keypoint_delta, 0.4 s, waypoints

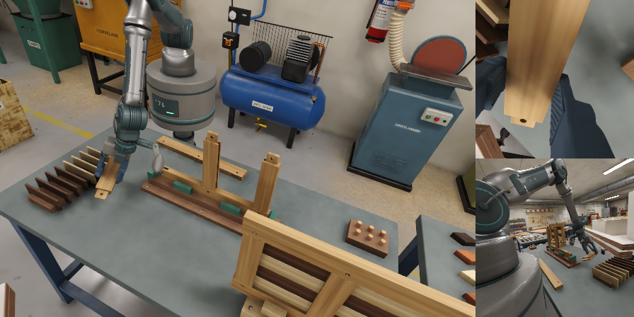R -350 691 697, -30 95 -10, 95 30 1, 49. Base. Camera 1535, 7 63 78, 99 -10 0

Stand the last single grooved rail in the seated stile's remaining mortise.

R545479516467468481430488524 B500500500
